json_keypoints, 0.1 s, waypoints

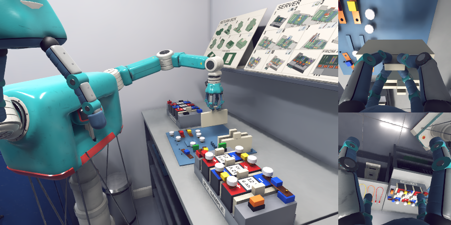R 388 -419 1275, -1 0 -100, 0 100 0, 126, tips 0 -73 123, 72 0 123, 0 72 123, -72 0 123. L 543 369 1036, 1 1 -100, 30 95 1, 17, tips 0 15 122, 15 0 123, 0 -16 122, -15 0 122. Base. Camera 587 -578 1341, -27 91 -32, 96 26 -7
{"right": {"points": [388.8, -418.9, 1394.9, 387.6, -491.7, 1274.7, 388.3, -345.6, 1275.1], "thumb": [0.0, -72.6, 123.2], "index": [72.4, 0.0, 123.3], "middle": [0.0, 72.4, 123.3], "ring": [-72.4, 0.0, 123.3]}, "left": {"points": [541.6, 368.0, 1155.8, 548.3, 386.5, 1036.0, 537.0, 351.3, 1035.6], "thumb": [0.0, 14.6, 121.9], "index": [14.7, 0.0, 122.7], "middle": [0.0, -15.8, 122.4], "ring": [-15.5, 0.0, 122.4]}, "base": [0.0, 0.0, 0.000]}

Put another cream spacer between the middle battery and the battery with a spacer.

{"right": {"points": [388.8, -418.7, 1394.9, 387.8, -491.5, 1274.7, 388.4, -345.4, 1275.1], "index": [72.3, 0.0, 123.3], "middle": [0.0, 72.3, 123.3], "ring": [-72.3, 0.0, 123.3]}, "left": {"points": [523.0, 390.0, 1164.5, 526.7, 402.0, 1044.6, 519.3, 380.0, 1044.4], "thumb": [0.0, -5.1, 109.6], "index": [-14.7, 0.0, 101.2], "middle": [0.0, 13.7, 101.9], "ring": [13.5, 0.0, 102.4]}, "base": [0.8, 0.0, 0.000]}
